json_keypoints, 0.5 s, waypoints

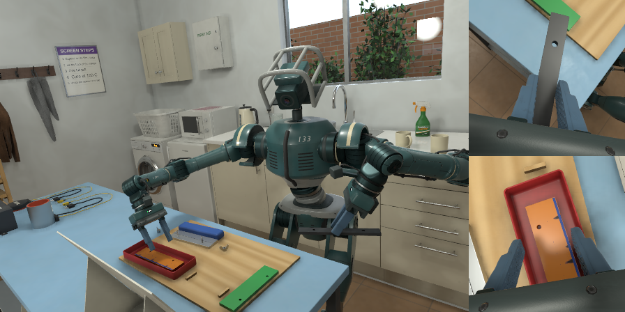R 548 -284 87, 9 50 -86, 98 -18 0, 58. L 436 264 187, 17 -51 -84, -95 -33 0, 23. Base. Camera 1191 503 599, -79 -56 -25, -55 83 -11
{"right": {"points": [537.3, -344.1, 190.2, 509.8, -277.2, 86.8, 586.5, -291.2, 86.8]}, "left": {"points": [414.8, 324.6, 288.6, 415.4, 256.6, 187.4, 456.0, 270.6, 187.4]}, "base": [0.0, 0.0, 0.000]}

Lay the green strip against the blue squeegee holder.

{"right": {"points": [497.7, -189.1, 185.4, 514.9, -114.6, 83.4, 573.9, -176.7, 84.0]}, "left": {"points": [414.7, 324.7, 288.9, 421.6, 258.9, 187.8, 449.7, 268.6, 187.7]}, "base": [-0.1, 0.0, 0.000]}
